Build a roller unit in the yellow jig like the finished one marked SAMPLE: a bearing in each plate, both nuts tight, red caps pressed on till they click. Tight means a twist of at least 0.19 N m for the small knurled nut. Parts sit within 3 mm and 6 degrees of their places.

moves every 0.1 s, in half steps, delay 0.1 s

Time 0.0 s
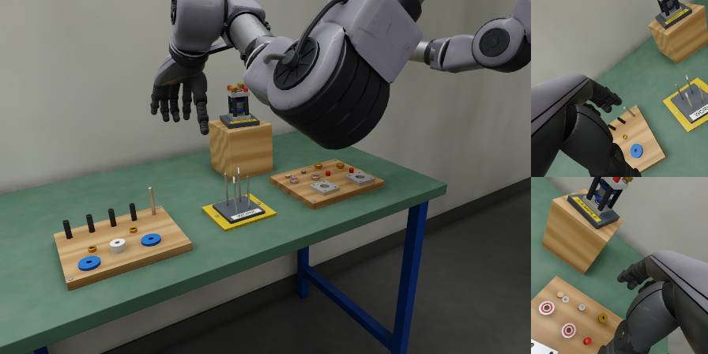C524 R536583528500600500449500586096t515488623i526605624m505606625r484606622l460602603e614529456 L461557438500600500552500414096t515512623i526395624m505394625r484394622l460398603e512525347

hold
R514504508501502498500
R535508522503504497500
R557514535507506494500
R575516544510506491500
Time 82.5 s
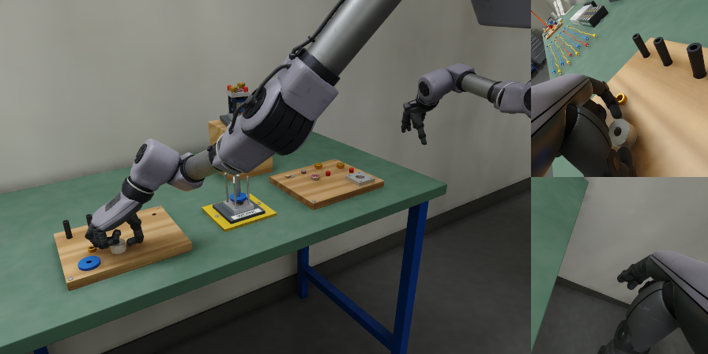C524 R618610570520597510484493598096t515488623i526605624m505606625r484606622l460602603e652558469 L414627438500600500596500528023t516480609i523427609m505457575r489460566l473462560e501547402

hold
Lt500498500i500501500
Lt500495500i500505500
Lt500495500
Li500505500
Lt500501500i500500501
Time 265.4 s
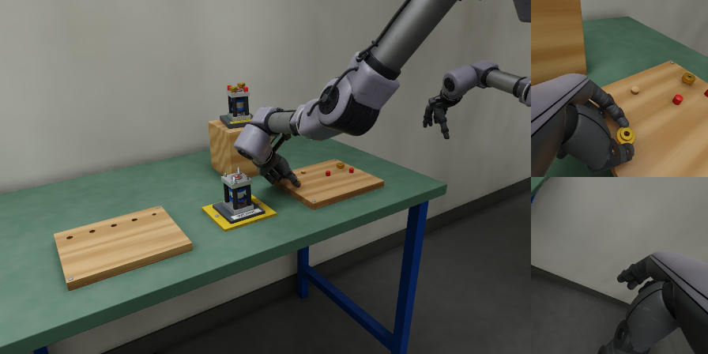C524 R641610583520597510484493598096t515488623i526605624m505606625r484606622l460602603e675558482 L516626518563577503520487403009t515470624i522436626m505456564r488458557l473461552e535552435

L503480497509500527500t502489497i499512496m500499499r500499499l500499499
L507480498506500534500t502493499i499508498
L508488501501500537500t502492498i499509497
L507492503498500538500t502490498i499510497
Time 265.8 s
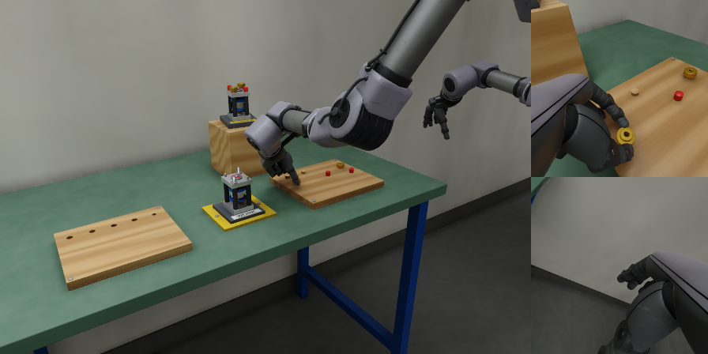C524 R641610582520598510484493598096t515488623i526605624m505606625r484606622l460602603e675558482 L516623517546589505522494403010t514470624i522436626m505455563r488457556l472460551e539556426

L508496501498502540500t502488497i499512497
L508498501498502538500t503487496i499513496
L508496501498500538500t503486496
L508498501498500540500
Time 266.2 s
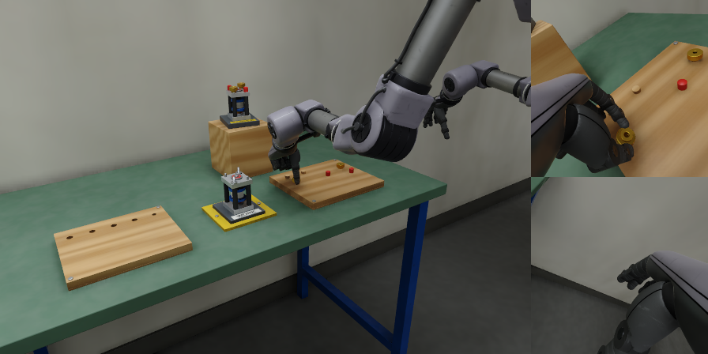C524 R641610583520597510484493598096t515488623i526605624m505606625r484606622l460602603e675558482 L516622517519598504522499402009t514470624i522436626m505455563r488457556l472460551e548560422

L508500501498500540500
L508500501498500538500
L508500501498500538500
L509502499498500540500
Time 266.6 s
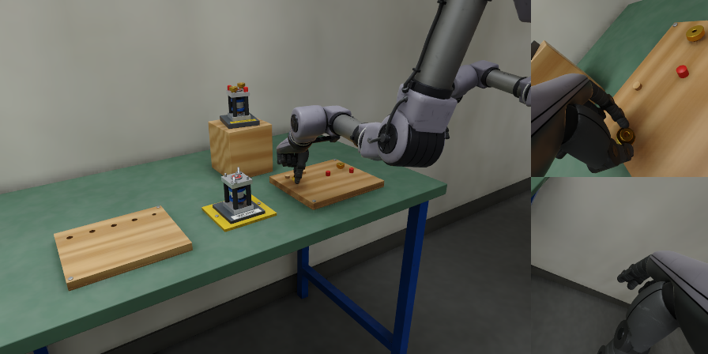C524 R641610583520597510484493598096t515488623i526605624m505606625r484606622l460602603e675558482 L517621517491600502522504402009t514470624i522436626m505455563r488457556l472460551e560564421

L508502501498500540500
L506502500498500540500
L506502500498500540500
L507504498498500540500t504488497i499512496
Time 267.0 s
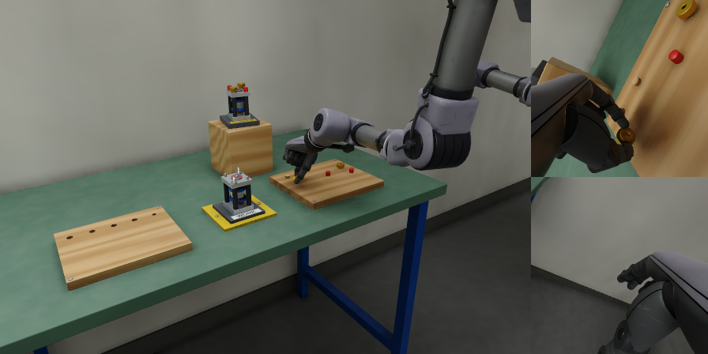C524 R641610583520597510484493598096t515488623i526605624m505606625r484606622l460602603e675558482 L517621517462592501520509402009t514470624i522436626m505455563r488457556l472460551e572565422

L506504500498500540500t504487496i499513495
L506504500498502540500
L506508500498502540500
L506512500498500538500t503486496i499513496
